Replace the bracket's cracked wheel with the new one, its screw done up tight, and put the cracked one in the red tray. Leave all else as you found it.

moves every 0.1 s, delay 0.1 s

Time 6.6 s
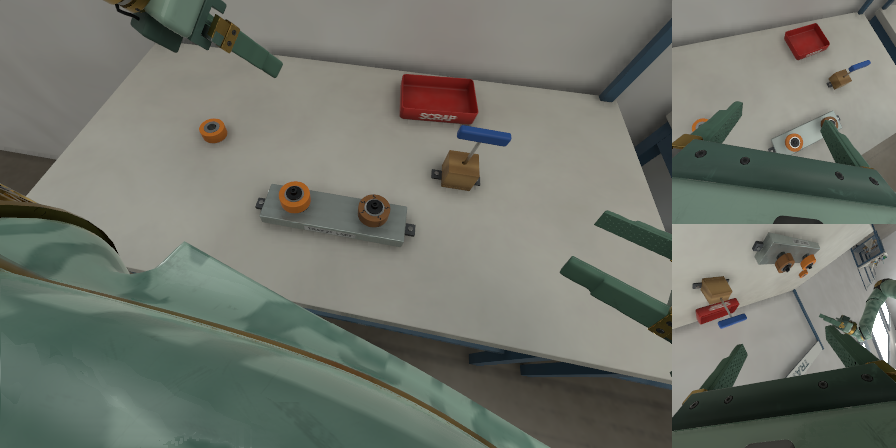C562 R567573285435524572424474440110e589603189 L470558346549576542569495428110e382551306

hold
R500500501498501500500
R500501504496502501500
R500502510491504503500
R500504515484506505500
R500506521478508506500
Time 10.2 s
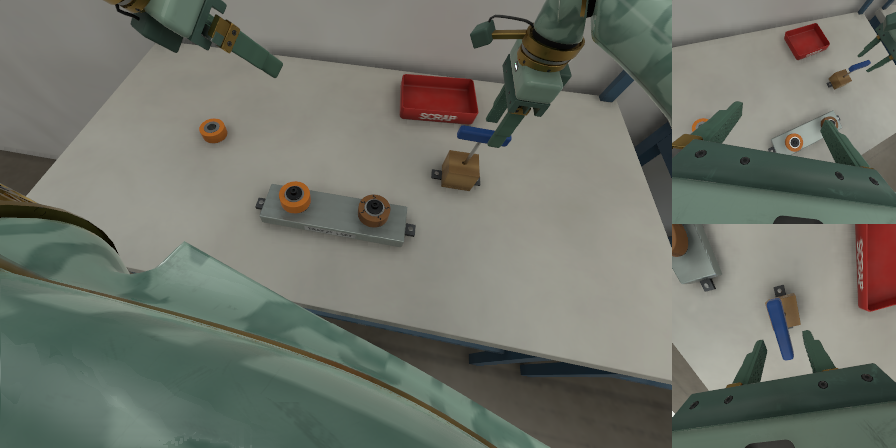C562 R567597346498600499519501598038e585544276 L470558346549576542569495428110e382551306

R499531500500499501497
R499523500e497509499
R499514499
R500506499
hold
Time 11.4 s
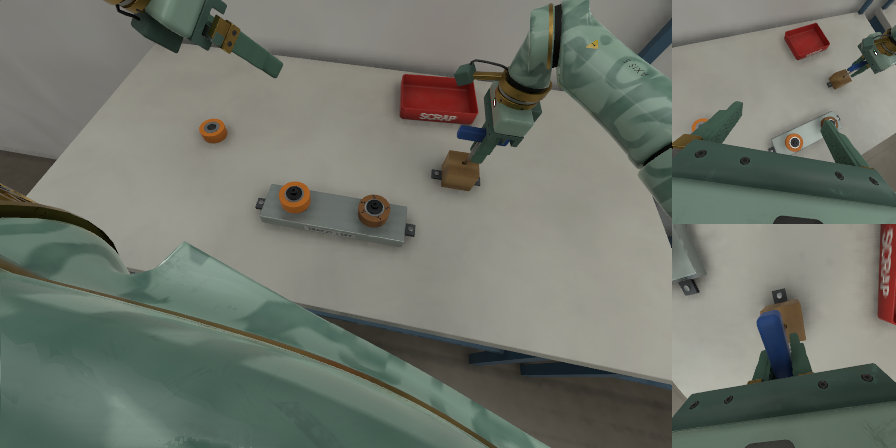C562 R566610346496600499518502598017e583552276 L470558346549576542569495428110e382551306

hold
hold
R499499498
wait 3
R500494498
R500487498
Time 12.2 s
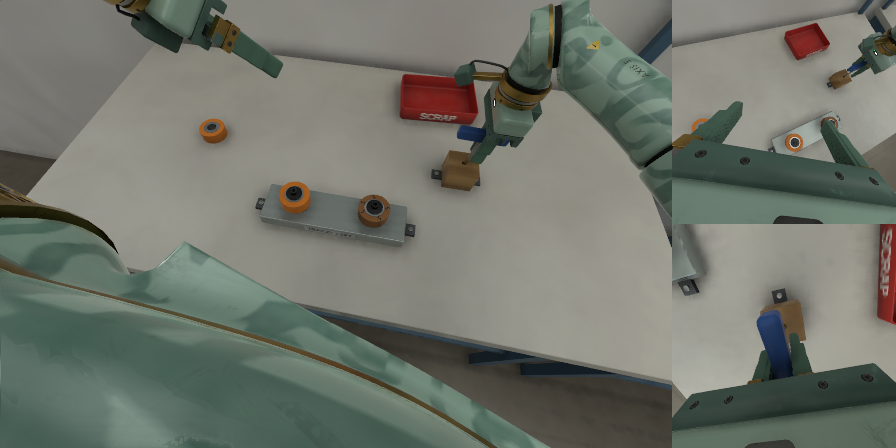C562 R566610346496600500518501598017e583552275 L470558346549576542569495428110e382551306

R500477499
R499468498
R494460495
R485461490
R472473484500500499500
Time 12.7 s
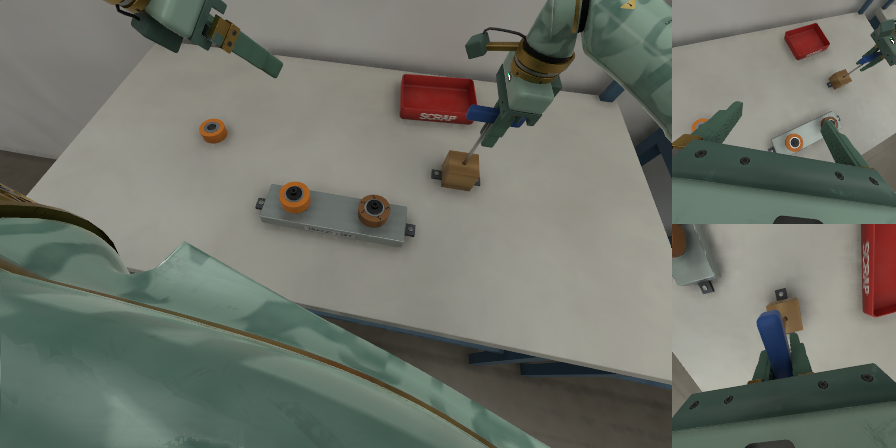C562 R565596345496600499518501598017e586545275 L470558346549576542569495428110e382551306

R461488478
R456495475500500499500
R455496475
R455496475
R455496475500499499500
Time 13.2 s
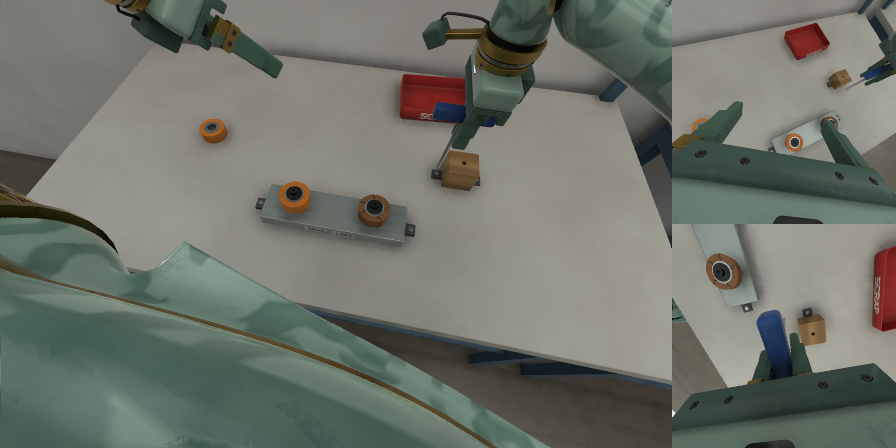C562 R547588335498600500518500598017e587543275 L470558346549576542569495428110e382551306

R454496474
R456496476
R461497478
R469499482500500500500e485498506
R481503489
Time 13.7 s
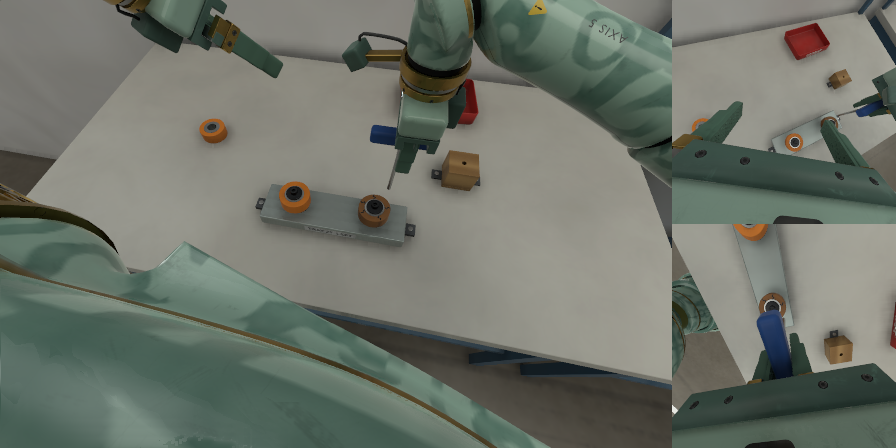C562 R522586321500600500518500598017e580544278 L471558346549576542569495428110e382551306

R492506496
R498505498
R500502499
hold
hold
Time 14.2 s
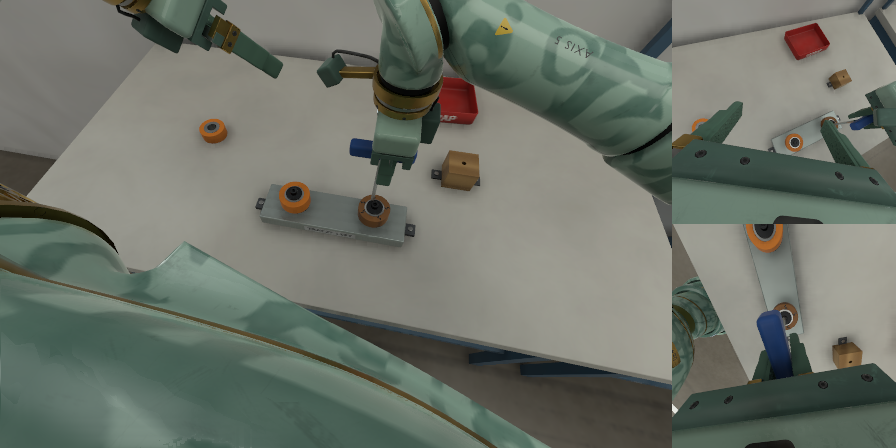C562 R516589318500600500518500598017e577545279 L471558346549576542569495428110e382551306

R502502499
R503505499
R504506499
R504506499
hold
R501501499
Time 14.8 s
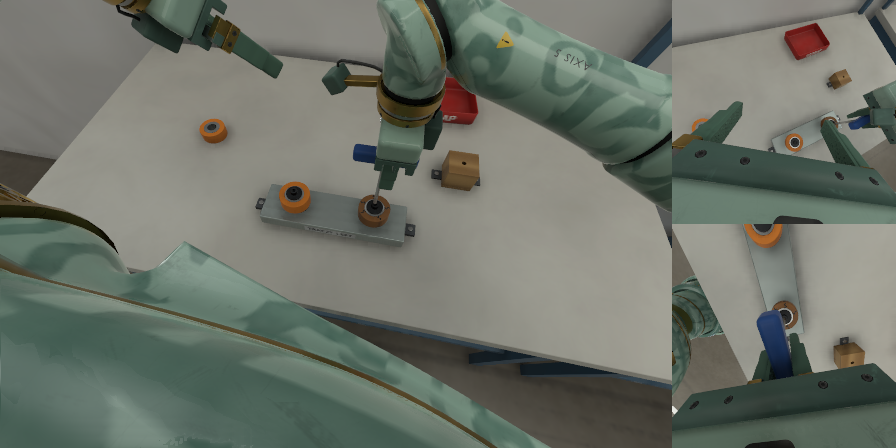C562 R518591317500600500518500598017e579547278 L471558346549576542569495428110e382551306

hold
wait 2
R500500500
R500502501
R500504500
R500506500
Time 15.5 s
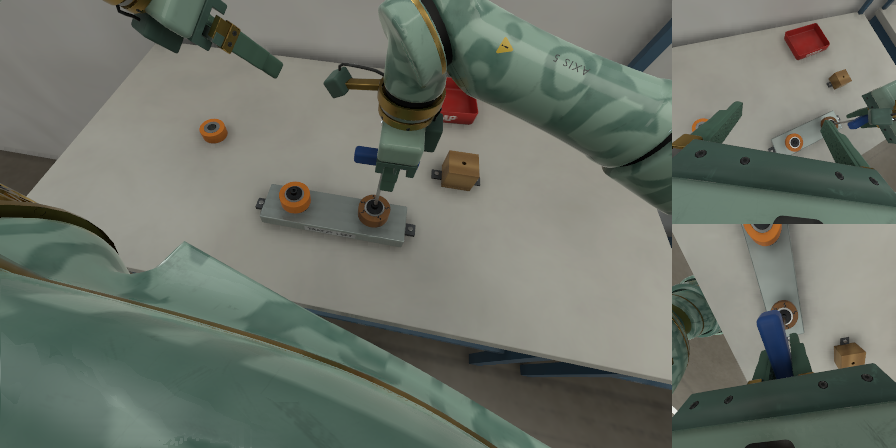C562 R518592318500600500518500598017e579547278 L471558346549576542569495428110e382551306

hold
hold
R501501500500484499500
R501501502500469499500
R501501503499464500500
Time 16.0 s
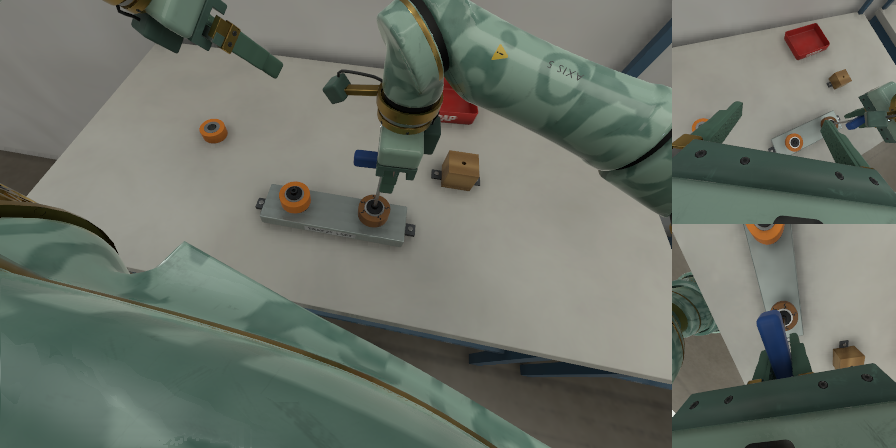C562 R518594318500600501508499600017e579547278 L471558346549576542569495428110e382551306

R500501503500462500500
R500500503501461500500
R499500503500459500500
R498500504500454500500
R497500504500447500500e496491502
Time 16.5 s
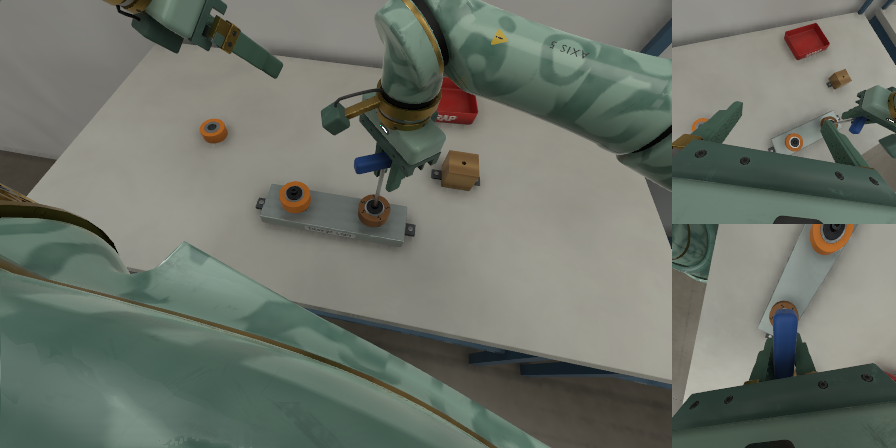C562 R518594319500600500443500582023e578541279 L471558346549576542569495428110e382551306

R497500503500445500500
R496500502500446500500
R496500501500446500500
R496500500501447500500
R496500499501447500500
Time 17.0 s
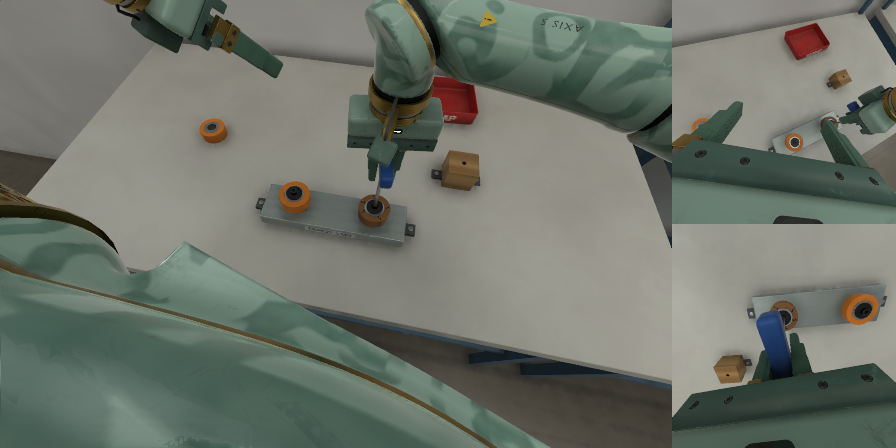C562 R516594321500600500400500495017e576535280 L470558346549576542569495428110e382551306

R496500499500447500500
R496500498500447500500
R497500497501450500500e499494500
R498500498501469500500
R500500500500490500500
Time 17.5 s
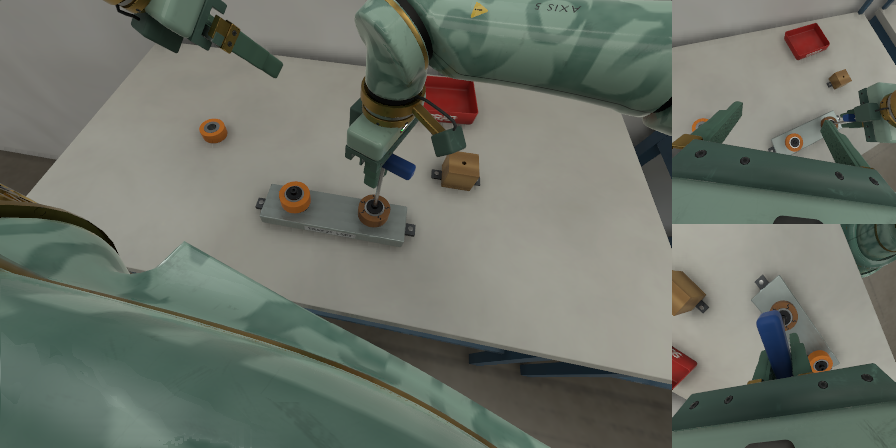C562 R514594320500600500450500413017e574530281 L470558346549576542569495428110e382551306

hold
hold
R499500498501479500500
R499499497501458500500
R499499496500452500500
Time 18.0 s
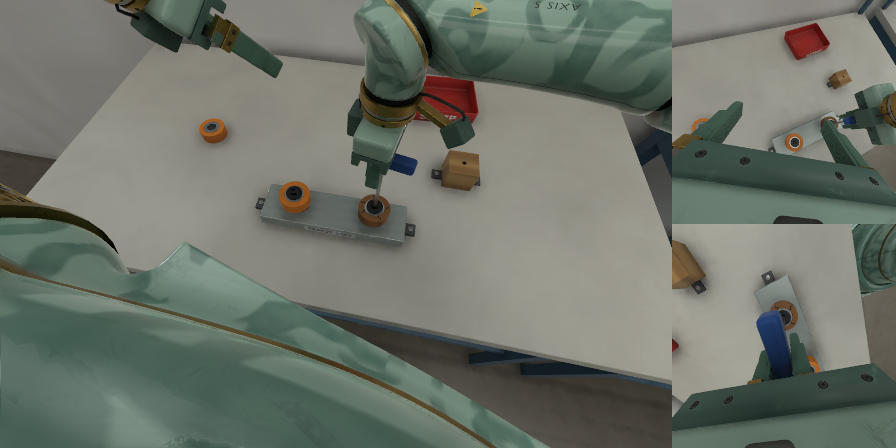C562 R513594319500600500470500405017e574529280 L470558346549576542569495428110e382551306

R500499496500451500500
R501499496501450500500
R502499496500451500500
R502499496500451499500e503496498
R503499496501451499500
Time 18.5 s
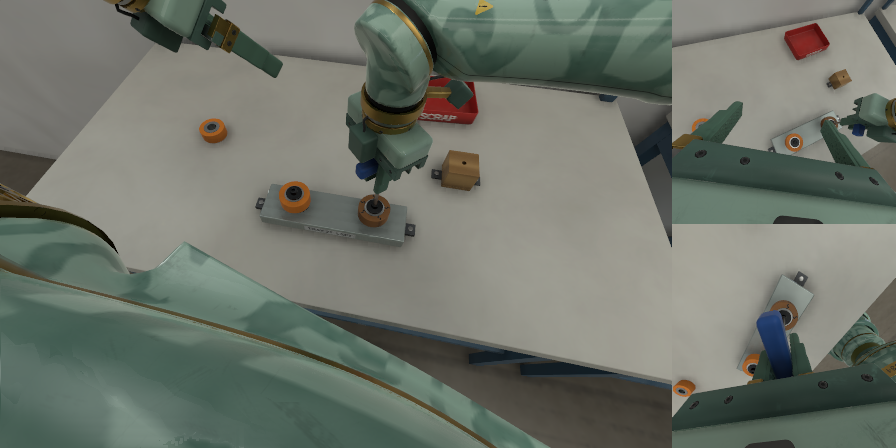C562 R514594317499600500559500420017e574524280 L470558346549576542569495428110e382551306

R503499497500451500500
R504499498500451500500
R504499499500451499500
R503499499500455499500
R502499499500472500500
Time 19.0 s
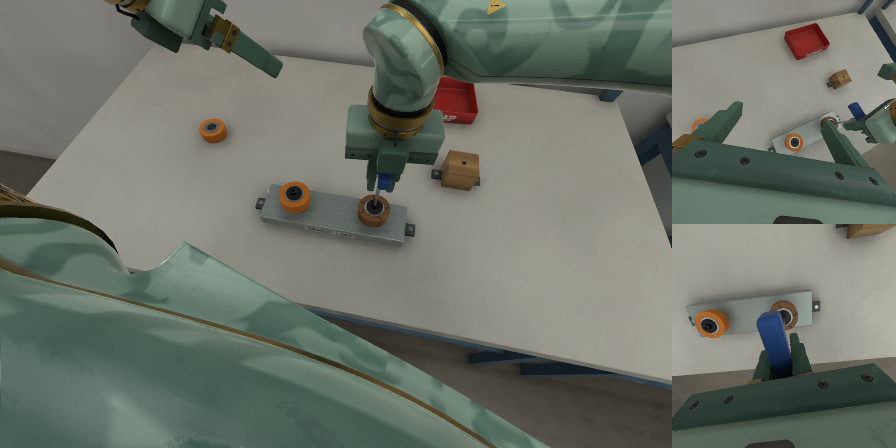C562 R515594316499600500600501492017e576521279 L470558346549576542569495428110e382551306

R501499499500490500500
hold
hold
R499499499500506500500
R499499499500511500500
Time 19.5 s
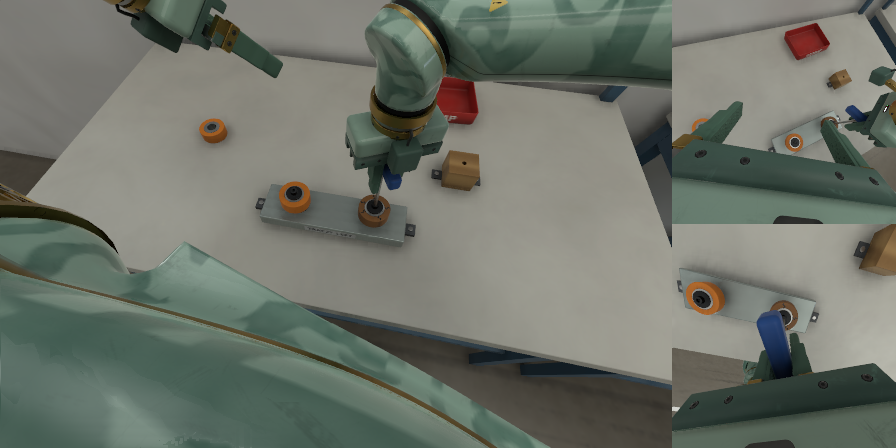C562 R516594316500600500597500526017e576520278 L470558346549576542569495428110e382551306

R499494499
R500488500500503500500
R502483501500507500500
R505481502500515500500
R508488504500524500500
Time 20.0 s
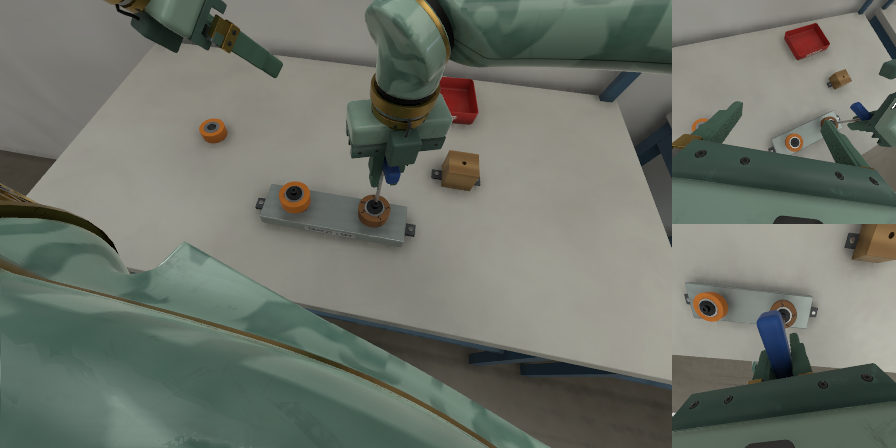C562 R516589316500600500599500512017e576518278 L470558346549576542569495428110e382551306

R511496506500532500500
R514501508500540500500
R516502510500545500500
R517502510500548500500e509510499
R517502509501549499500
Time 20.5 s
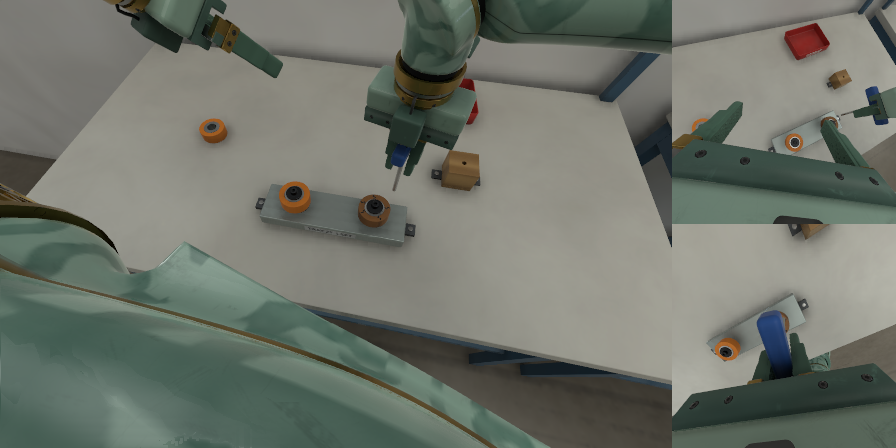C562 R523587320500600499585500448017e579518277 L470558346549576542569495428110e382551306

R517503509501550499500
R516503509500549500500
R516502510500549500500
R517502510501550499500
R517502510501550499500
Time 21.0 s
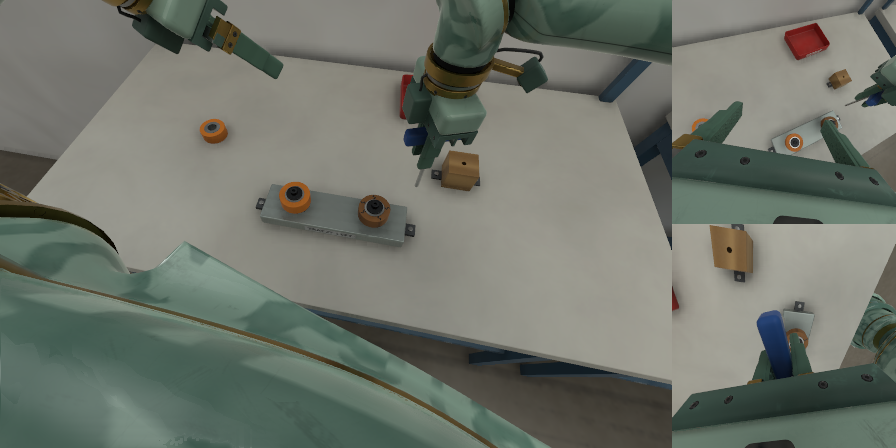C562 R532589326500600499507499400017e583523276 L471559346549576542569495428110e382551306

R517502510501550499500
R517502509501549500500
R517502509501549500500
R517502510500550499500
R516502510500550499500e502509500
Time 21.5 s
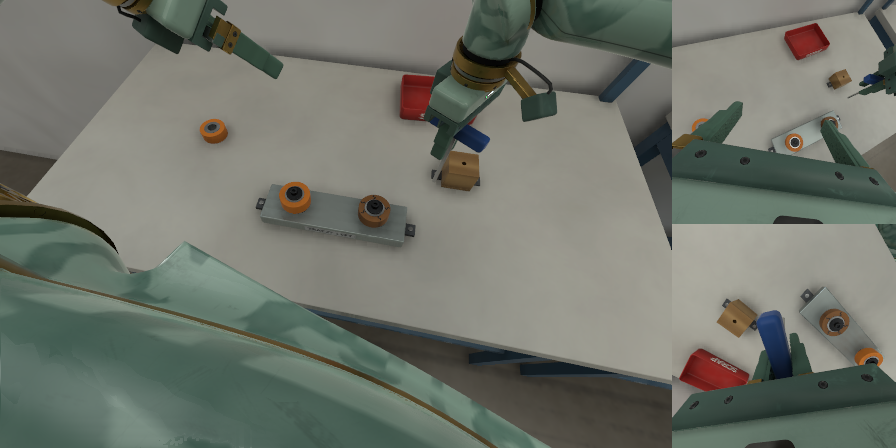C562 R542590331501600500422500437017e586526275 L471559346549576542569495428110e382551306

R516502510501549499500e503511500
R517502509501549499500
R517501509501550500500
R516502510501550500500
R517502510500549499500
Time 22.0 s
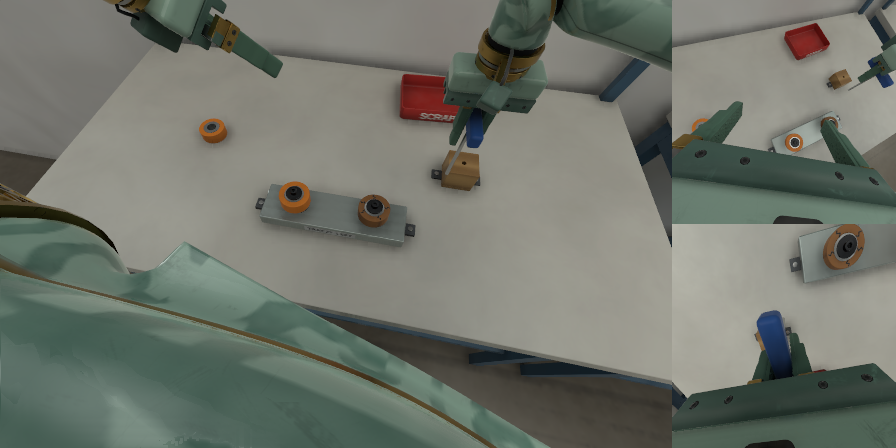C562 R551591337501600499404501527017e587531275 L470558346549576542569495428110e382551306

R517502509500549499500
R516502509501549499500
R516502509501547499500
R514502508501542499500
R512502507501537499500
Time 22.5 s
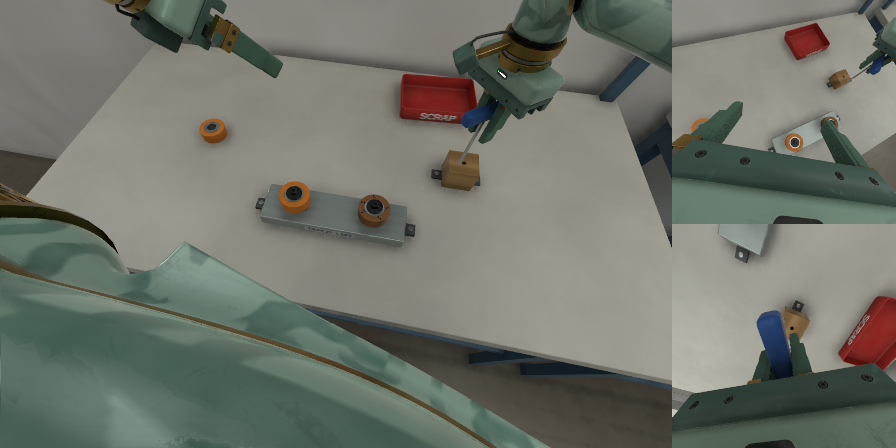C562 R560592343501600499465501594017e586534276 L470558346549576542569495428110e382551306

R510501506500530499500
R507502504500523500500
R504505502501514500500
R502507501501506499500
R501505500500502500500
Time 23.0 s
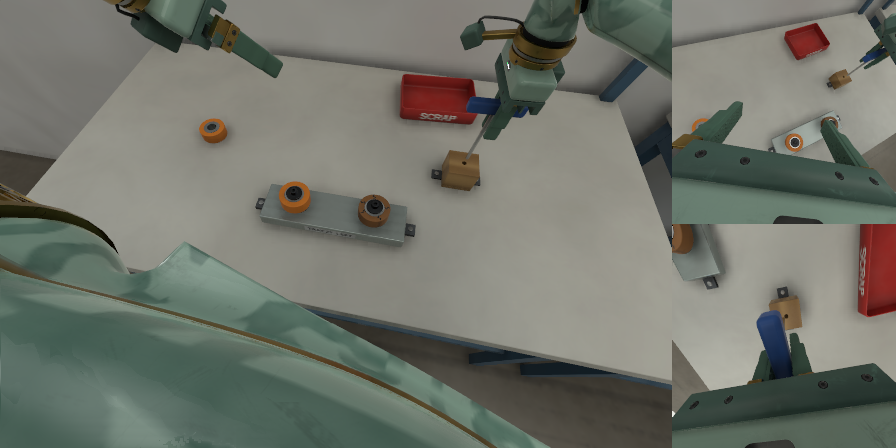C562 R565594346501600499516501599017e585537277 L470558346549576542569495428110e382551306

R500501500500501500500
hold
hold
hold
R500502500
R501504500
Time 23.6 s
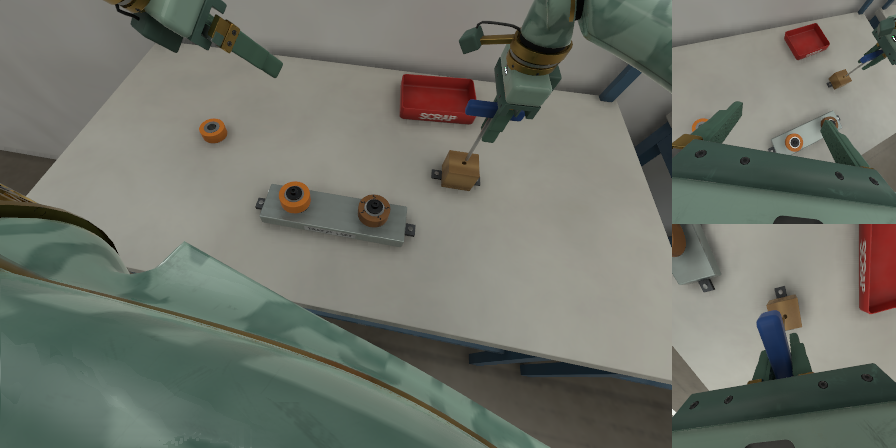C562 R565596346502600499519500598017e584538277 L470558346549576542569495428110e382551306

R501504501
R501504501
hold
hold
hold
